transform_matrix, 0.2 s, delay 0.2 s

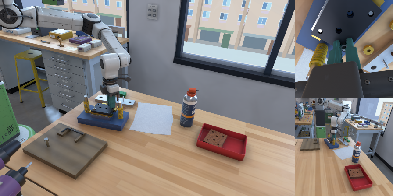R 796 75 88, 0 0 -100, -82 58 1, 11. Base. Camera 1281 -687 667, -31 80 -51, 92 38 4
matrix: -0.579 -0.815 -0.004 0.796 -0.815 0.579 0.003 0.075 0.000 0.005 -1.000 0.088; gripper: 0.011
base: 0.000 0.000 0.000

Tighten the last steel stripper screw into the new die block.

matrix: -0.728 -0.685 -0.004 0.796 -0.685 0.728 0.002 0.075 0.002 0.004 -1.000 0.088; gripper: 0.007
